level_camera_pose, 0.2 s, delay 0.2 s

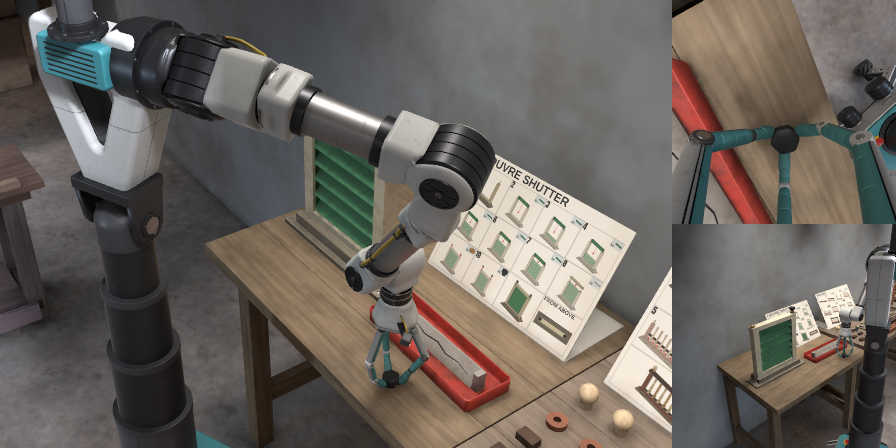R 114 1181 1203, 0 100 0, -94 0 33, 28, tips 0 -19 198, 19 11 199, -17 11 199. Base. Camera 1206, 0 56 83, 100 0 0
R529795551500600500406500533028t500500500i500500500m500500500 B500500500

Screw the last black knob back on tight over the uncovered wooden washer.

R525780560500600500402500520013t500517494i477486491m522486491
